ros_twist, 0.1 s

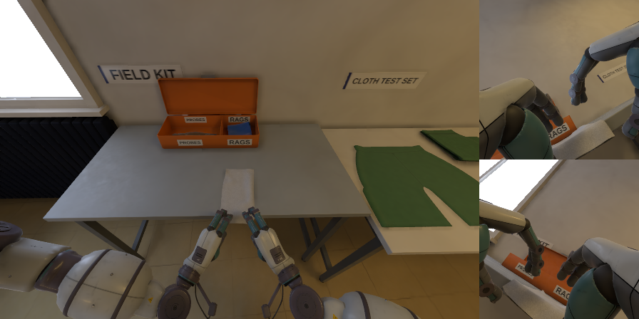R 460 -41 842, 75 37 -54, 48 24 84, 82, tips 21 7 153, 30 109 154, 6 109 154. L 465 53 833, 77 -36 -52, -48 21 -85, 57, tips 21 -19 153, 30 -97 155, 6 -97 155. Base. Head 0 45. Camera 195 0 1448, 71 0 -71, 0 -100 0

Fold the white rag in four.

right_twist: {linear: {x: 0.030, y: 0.028, z: -0.080}, angular: {x: 0.07, y: -0.21, z: 0.05}}
right_gripper: {position: 0.086}
right_thumb: {thumb_x: 0.000, thumb_y: 0.000, thumb_z: 0.000}
right_index: {index_x: 0.000, index_y: 0.000, index_z: 0.000}
right_middle: {middle_x: 0.000, middle_y: 0.000, middle_z: 0.000}
left_twist: {linear: {x: 0.021, y: 0.003, z: -0.064}, angular: {x: -0.06, y: -0.26, z: 0.08}}
left_gripper: {position: 0.062}
left_thumb: {thumb_x: -0.008, thumb_y: -0.019, thumb_z: 0.000}
left_index: {index_x: 0.000, index_y: 0.018, index_z: 0.000}
left_middle: {middle_x: 0.000, middle_y: 0.020, middle_z: 0.000}
cmd_vel: {linear: {x: 0.000, y: 0.000}, angular: {z: 0.00}}
head: {pan: 0.00, tilt: 0.00}
